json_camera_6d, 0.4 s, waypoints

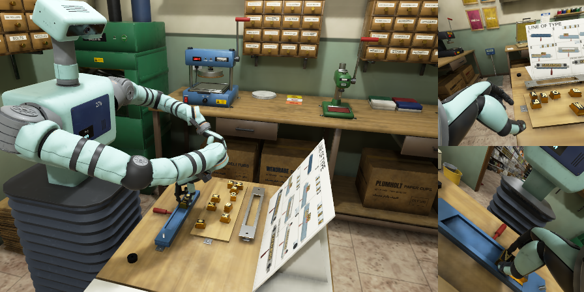R -121 193 1044, -7 97 25, -96 -13 25, 10, tips 14 22 104, 13 53 105, 6 37 53. L -7 39 1226, 2 97 -24, -100 1 -5, 22, tips 12 -15 104, 13 -64 105, 5 -37 62. Base. Camera 631, 1 -92 -40
{"right": {"position": [-0.121, 0.193, 1.044], "rotation": [-0.274, 0.219, -0.937, -0.959, -0.132, 0.250], "gripper": 0.010, "thumb": [0.014, 0.022, 0.104], "index": [0.013, 0.053, 0.105], "middle": [0.006, 0.037, 0.053]}, "left": {"position": [-0.007, 0.039, 1.226], "rotation": [0.051, -0.241, -0.969, -0.999, 0.007, -0.054], "gripper": 0.022, "thumb": [0.012, -0.015, 0.104], "index": [0.013, -0.064, 0.105], "middle": [0.005, -0.037, 0.062]}, "base": [0.000, 0.000, 0.000]}

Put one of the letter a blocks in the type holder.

{"right": {"position": [-0.121, 0.193, 1.045], "rotation": [-0.274, 0.219, -0.936, -0.959, -0.132, 0.250], "gripper": 0.000, "thumb": [0.015, 0.030, 0.102], "index": [0.014, 0.045, 0.103], "middle": [0.006, 0.037, 0.053]}, "left": {"position": [-0.001, 0.045, 1.220], "rotation": [0.022, -0.246, -0.969, -1.000, 0.001, -0.023], "gripper": 0.019, "thumb": [0.012, -0.018, 0.104], "index": [0.013, -0.061, 0.105], "middle": [0.005, -0.037, 0.062]}, "base": [0.000, 0.000, 0.000]}
